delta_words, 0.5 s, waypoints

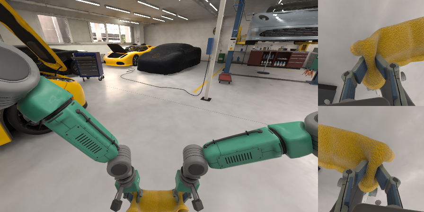R 83 553 293, -14 99 0, 99 14 0, 12. L -96 553 293, 14 99 0, 99 -14 -1, 12. Base. Head 0 26. Camera 1276, 0 44 90, 100 0 0

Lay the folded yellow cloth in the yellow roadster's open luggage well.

R left 1 tipaway 0 close 5 L left 1 tipaway 0 close 6 B666501515 E505505
